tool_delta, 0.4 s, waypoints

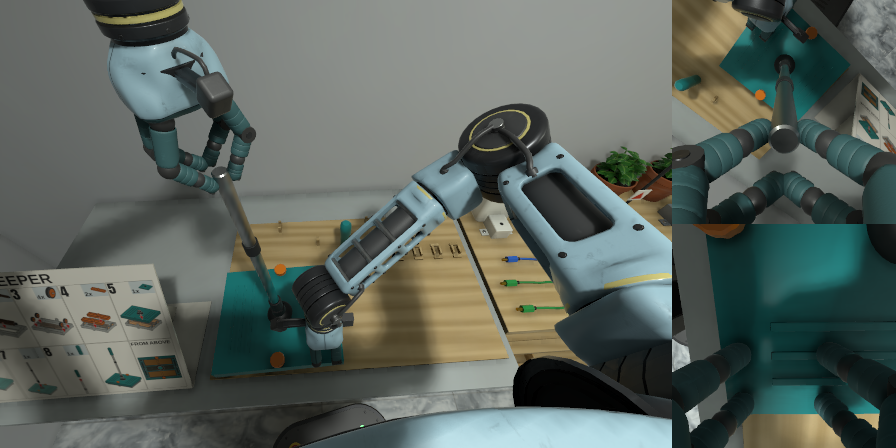R -22 607 167, 0 100 0, -10 0 100, 40, tips 19 -28 131, 19 28 131, -19 28 131, -19 -28 131. L -139 211 243, 0 100 0, -71 0 -71, 11, tips 19 14 130, 19 -14 131, -19 -5 127, -19 5 127. Base. Camera 686, 0 79 61, 100 0 0

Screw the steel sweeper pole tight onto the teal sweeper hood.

R500500502499500500501t500500500i500500500m500500500r500498501 L500499499500500503489t500483492i501526485m500517489r500483489 B500500500
